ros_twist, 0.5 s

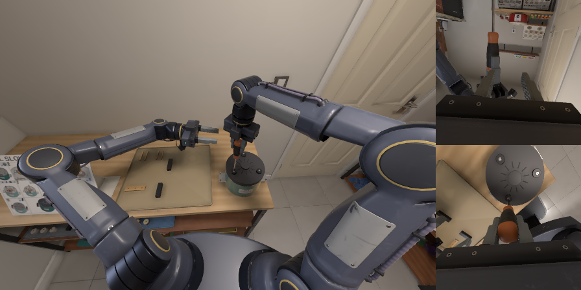R 426 -25 1180, -1 1 -100, -49 -87 0, 28. L 468 67 1189, 0 -100 -5, 100 0 0, 48. Base. Camera 52 10 1592, 67 7 -74, 11 -99 0

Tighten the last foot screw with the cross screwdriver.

right_twist: {linear: {x: 0.028, y: -0.011, z: 0.052}, angular: {x: -0.02, y: 0.00, z: 0.80}}
right_gripper: {position: 0.019}
left_twist: {linear: {x: 0.000, y: 0.000, z: 0.000}, angular: {x: 0.00, y: 0.00, z: 0.00}}
left_gripper: {position: 0.048}
cmd_vel: {linear: {x: 0.000, y: 0.000}, angular: {z: 0.000}}
